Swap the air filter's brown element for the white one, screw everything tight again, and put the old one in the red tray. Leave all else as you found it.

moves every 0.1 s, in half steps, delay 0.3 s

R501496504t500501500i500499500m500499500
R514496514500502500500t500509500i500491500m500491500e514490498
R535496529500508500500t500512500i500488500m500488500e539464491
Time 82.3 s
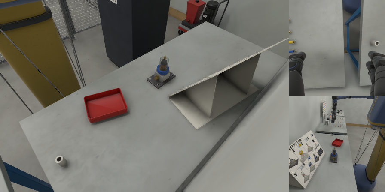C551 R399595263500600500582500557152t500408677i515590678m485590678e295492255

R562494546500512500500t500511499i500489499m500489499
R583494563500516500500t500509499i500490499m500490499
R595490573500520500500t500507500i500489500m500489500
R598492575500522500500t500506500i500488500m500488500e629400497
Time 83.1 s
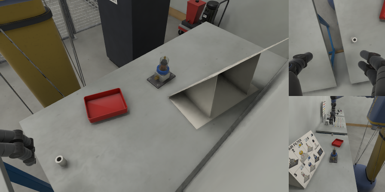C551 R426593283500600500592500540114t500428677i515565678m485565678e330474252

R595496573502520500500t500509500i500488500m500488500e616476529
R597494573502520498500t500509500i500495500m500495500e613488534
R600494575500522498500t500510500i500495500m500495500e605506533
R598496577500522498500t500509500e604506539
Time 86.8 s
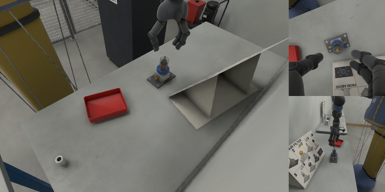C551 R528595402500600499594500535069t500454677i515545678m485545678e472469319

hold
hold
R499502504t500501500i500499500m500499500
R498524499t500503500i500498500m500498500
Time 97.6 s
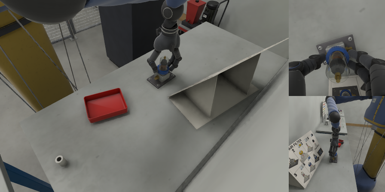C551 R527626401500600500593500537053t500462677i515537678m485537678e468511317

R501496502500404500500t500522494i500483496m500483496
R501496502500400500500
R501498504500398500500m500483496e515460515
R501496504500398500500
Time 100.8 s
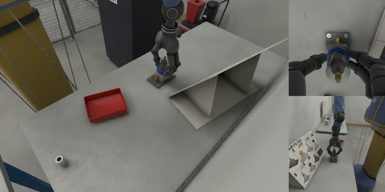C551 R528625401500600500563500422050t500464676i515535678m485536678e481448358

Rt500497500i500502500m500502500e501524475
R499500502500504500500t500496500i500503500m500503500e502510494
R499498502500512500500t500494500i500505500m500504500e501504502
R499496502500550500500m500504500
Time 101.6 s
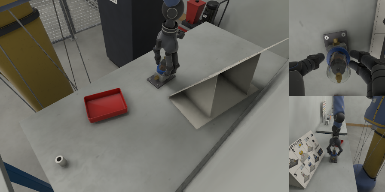C551 R528625402500600500530500405063t500457676i515542678m485542678e480455349

R499498502500604500500
R499498502500604500500
R499500504498604499500e495554467
R499500502498604499500
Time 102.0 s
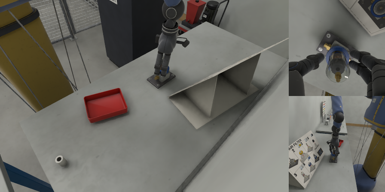C551 R528625401500600500451500413064t500456676i515542678m485542678e479465337

R499498502500604500500
R500498500500606500500e490552468
R500498500498604501500
R499498502498604501500
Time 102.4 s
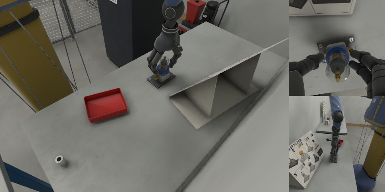C551 R528625401500600500403500474064t500456676i515542678m485542678e477476329

R498500501498602499500
R498500501500600500500e488546478
R498500501500600500500
R499498502498600499500
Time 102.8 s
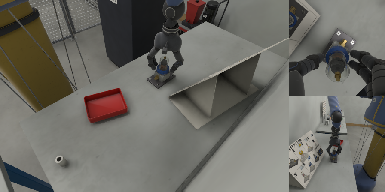C551 R528625401500600500413500550064t500456676i515542678m485542678e474487323

R498498501498598499500
R499498504500598500500e492540491
R499498504500600500500
R498498501500600500500
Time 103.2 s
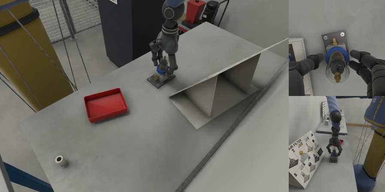C551 R528625401500600500471500596064t500456676i515542678m485542678e472497319

R498498501500600500500
R497500503499600502500e492536498
R499498504499600502500
R499498504498598499500
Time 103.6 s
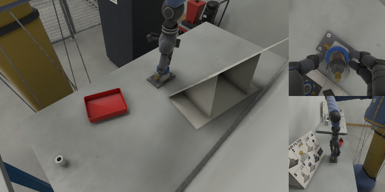C551 R527625400500600500545500589064t500456676i515542678m485542678e469506317

R497498503498580499500
R499498504500540500500
R499498502
hold
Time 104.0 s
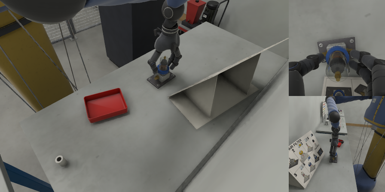C551 R527625401500600500592500539064t500456676i515542678m485542678e468513316

hold
Rt500505500i500495500m500495500e505486504
Re507478504
Rm500495500
R499498504500498500500t500505500i500495500m500495500
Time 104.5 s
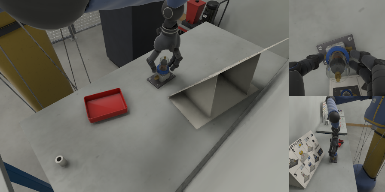C551 R527625401500600500594500535064t500456676i515542678m485542678e468512316

Rt500505500m500495500
R499498504500498500500t500499500i500501500m500495500
R499498504500496500500t500504499i500497499m500497499
R498498501500490500500t500512497i500491498m500492498
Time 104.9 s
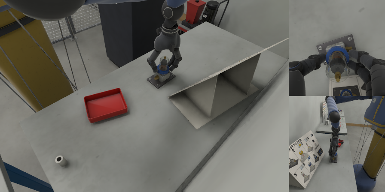C551 R527625401500600500593500536053t500462676i515538678m485537678e468510317

R498498501500456500500t500521494i500485497m500486496
R499498502498420499500t500522494i500483497m500484496e510468507
R499498504498404499500i500483496m500483496
R501498504500402500500
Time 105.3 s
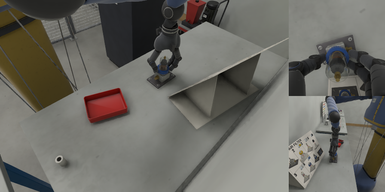C551 R527625401500600500590500543051t500463676i515537678m485535678e468509316

R501496504500400500500e510462509
R499498504500400500500
R499498504500398500500
R499498504500400500500e511458513
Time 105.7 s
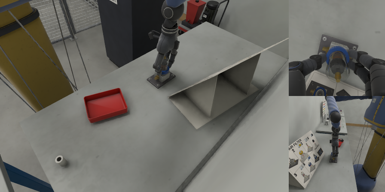C551 R527625401500600500540500592049t500464676i515536677m485535678e471500318

R499498504500400500500
R499498504500400500500
R499498504500400500500e512456522
R499498504500398500500
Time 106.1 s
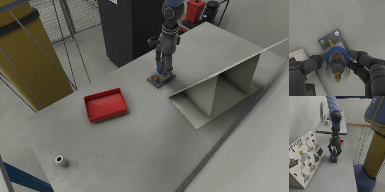C551 R528625401500600500465500594049t500464676i515536677m485534678e473491321

R498498506500396500500
R499498504500394500500
R499498504500394500500e511454532
R498498506500396500500
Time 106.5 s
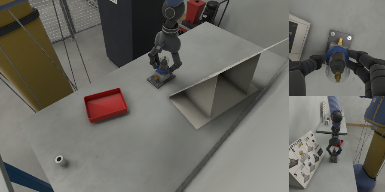C551 R528625401500600500410500543049t500464676i515536677m485534678e476481326

R499498504500396500500
R499498504500396500500e509454540
R497498503500396500500
R497498503500394500500
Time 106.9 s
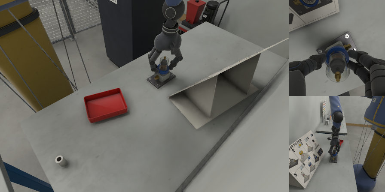C551 R528625401500600499406500466049t500464676i515536677m485534678e478470333

R499498504502396501500e507456548
R499498504502394501500
R497498503500392500500
R499498504500390500500
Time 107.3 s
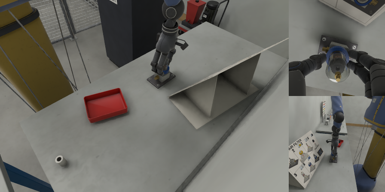C551 R528625401500600499458499409049t500464676i515536677m485534678e480459343

R499498502500390500500
R499498502500416500500
R499498502500458500500
hold
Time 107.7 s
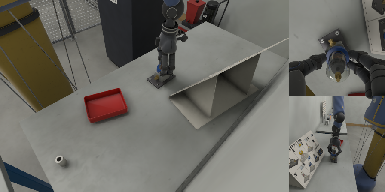C551 R528625401500600499538499408049t500464676i515536677m485535678e481449356

hold
Rt500516496i500488498m500487497
Rt500506499i500496499m500496499e501516482
R499498504500504500500t500499500i500501500m500501500
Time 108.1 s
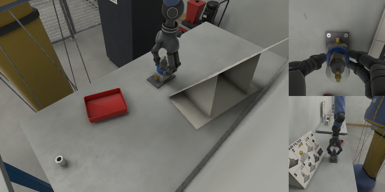C551 R528625401500600499563499422049t500464676i515536677m485535678e481448359

Rt500498500i500502500m500502500e500522471
R499500504500504500500t500497500i500503500m500503500
R499500502500512500500t500496500i500504500m500503500e500526471
R499498502500550500500t500495500i500505500m500505500
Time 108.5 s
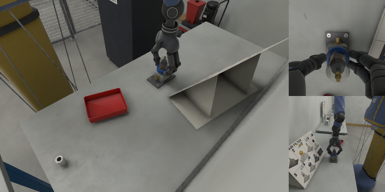C551 R528625401500600499562500422052t500462676i515538678m485536678e480450355

R499498502501588498500i500503500m500505500
R499498502500606500500m500503500
R499498502500608500500
R499498502498606499500
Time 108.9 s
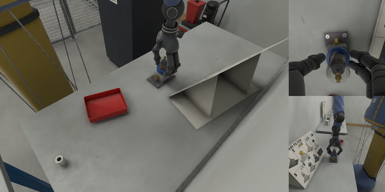C551 R528625402500600500540500408061t500458676i515542678m485541678e480456346

R499498502498604499500e493550458
R499498502500604500500
R499498502500604500500
R499500502498606499500e492552469
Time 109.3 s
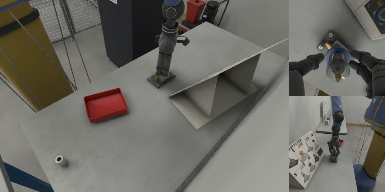C551 R528625402500600500461500408064t500457676i515543678m485543678e478467335

R499500502498606499500
R499498502500604500500
R500498500500604500500
R500500500498604501500e490550483
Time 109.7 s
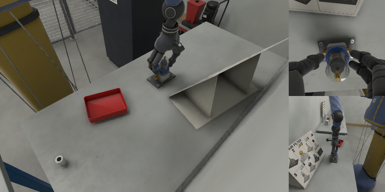C551 R528625401500600500407500463064t500457676i515543678m485543678e476478328

R498500501499602502500
R499498504500600500500e493544488
R498500501498600499500
R498496501498600499500
